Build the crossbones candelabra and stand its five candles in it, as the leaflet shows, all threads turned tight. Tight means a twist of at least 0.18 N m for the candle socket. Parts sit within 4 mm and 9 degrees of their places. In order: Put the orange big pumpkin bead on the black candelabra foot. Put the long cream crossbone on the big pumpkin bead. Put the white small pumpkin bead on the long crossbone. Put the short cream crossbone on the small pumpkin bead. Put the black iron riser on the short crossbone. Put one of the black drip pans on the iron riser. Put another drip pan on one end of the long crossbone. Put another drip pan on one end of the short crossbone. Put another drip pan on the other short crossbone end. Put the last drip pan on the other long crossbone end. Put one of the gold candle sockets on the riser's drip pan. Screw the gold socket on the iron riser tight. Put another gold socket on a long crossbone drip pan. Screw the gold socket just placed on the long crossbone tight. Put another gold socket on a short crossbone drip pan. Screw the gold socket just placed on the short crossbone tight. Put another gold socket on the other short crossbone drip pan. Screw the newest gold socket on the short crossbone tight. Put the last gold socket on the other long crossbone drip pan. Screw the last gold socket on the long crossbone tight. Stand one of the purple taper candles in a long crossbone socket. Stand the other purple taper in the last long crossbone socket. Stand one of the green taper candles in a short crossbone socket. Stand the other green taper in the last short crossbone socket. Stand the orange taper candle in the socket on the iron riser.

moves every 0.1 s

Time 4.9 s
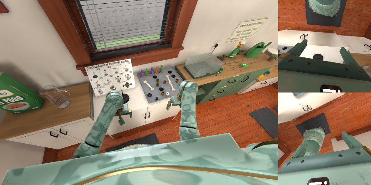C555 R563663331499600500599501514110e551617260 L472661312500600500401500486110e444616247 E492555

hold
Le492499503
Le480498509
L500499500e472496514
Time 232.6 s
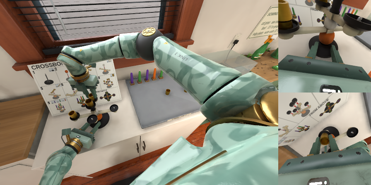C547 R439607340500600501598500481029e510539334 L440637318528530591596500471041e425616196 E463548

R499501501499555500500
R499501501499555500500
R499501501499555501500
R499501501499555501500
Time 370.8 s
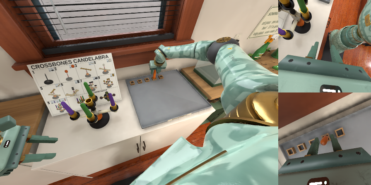C547 R532626414495593537599500512038e576547340 L428601276553582521537500407040e381574197 E463548

R501499499500500500475
hold
hold
R500500500
R500495500
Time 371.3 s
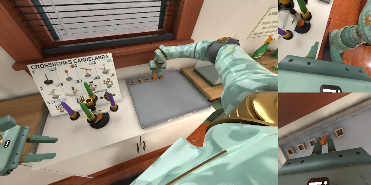C547 R532625414495593537599500512017e576547340 L428601276553582521537500407040e381574197 E463548

R500487500500500500495
R498477498
R495469495
R487469487
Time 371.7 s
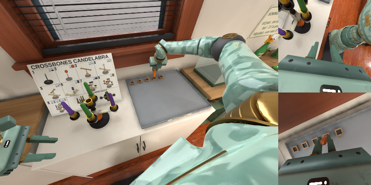C547 R531617413495593537599500512017e578543339 L428601276553582521537500407040e381574197 E463548

R474477475
R465483467
R462485464 L500499499
R461485464499500500500
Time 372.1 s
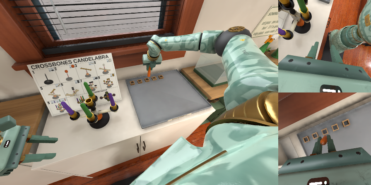C547 R518608400496592538599500512017e578539340 L428601276553582521537500407040e381574197 E463548

R461485463
R461484463e480487505
R461484463
R462485463
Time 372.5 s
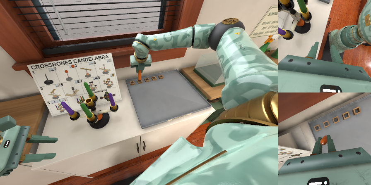C547 R502602386496593537599500511017e569534342 L428601276553582521537500407040e381574197 E463548

R462485463
R462485463
R461485463
R461485463
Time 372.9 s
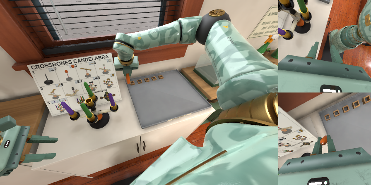C547 R483595369496593538599500511017e556529343 L428601276553582521537500407040e381574197 E463548

R462485463499499500500
R462484463
R462484464
R462485464
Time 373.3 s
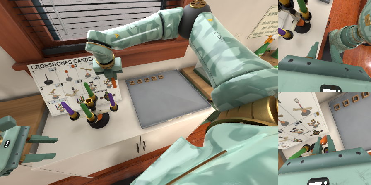C547 R466588353496593537599500512017e538524342 L428601276553582521537500407040e381574197 E463548

R462485463
R462485464
R463485465
R470487471
